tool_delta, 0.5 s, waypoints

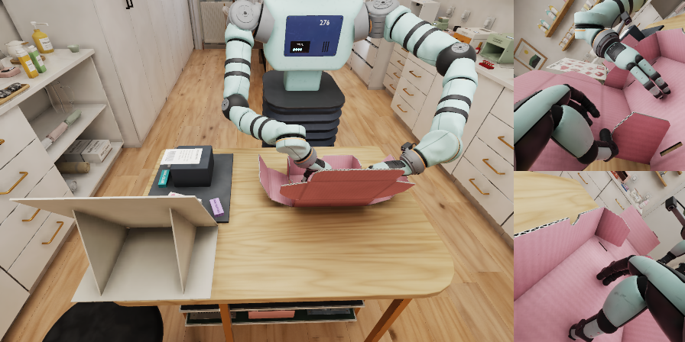R 186 552 595, 1 100 -1, 100 -1 3, 71, tips 14 -4 104, 18 79 105, 4 80 104. L 290 493 513, -37 93 -8, 91 37 18, 12, tips 15 -22 89, 14 -58 91, 5 -37 62. Base. Camera 565, 0 64 77, 100 0 0

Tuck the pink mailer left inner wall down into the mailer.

R501498513501501500498t499504500i500501500m500500501 L537511510500501500503t503504503i500500500m500500500 B500500500
